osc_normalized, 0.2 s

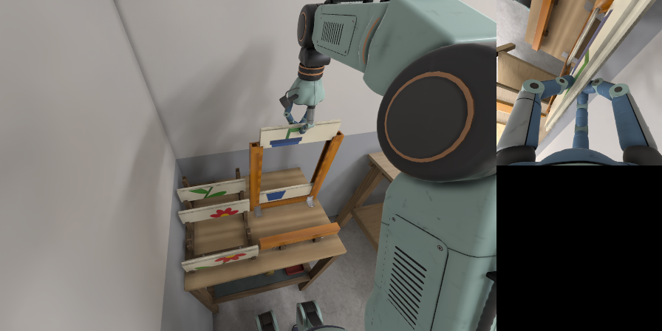R 493 -58 414, 0 -4 -100, 100 1 0, 8, tips 0 -17 145, 5 9 141, -4 9 142. Base. Head -12 46. Camera 55 194 739, 68 -14 -72, -20 -98 0

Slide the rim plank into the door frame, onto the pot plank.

[0.001, 0.012, -0.044, -0.008, 0.006, 0.000, 0.52, 0.000, 0.000, 0.000, 0.000, 0.000, 0.000, 0.000, 0.000, 0.000, 0.000, 0.000, 0.000, 0.000, 0.000]
